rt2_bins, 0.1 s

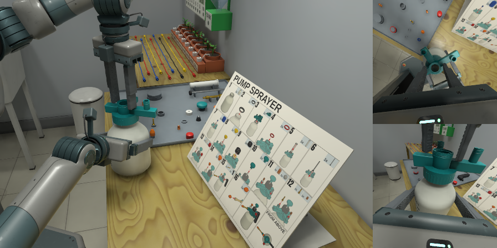R 455 188 93, 0 91 -42, 100 0 0, 117. L 454 184 218, 0 0 -100, 94 -34 0, 53. Base. Camera 836 -485 593, -25 82 -51, 96 29 0

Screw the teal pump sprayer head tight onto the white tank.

0 128 128 128 128 128 128 41 128 128 128 128 128 129 229 128 128 128
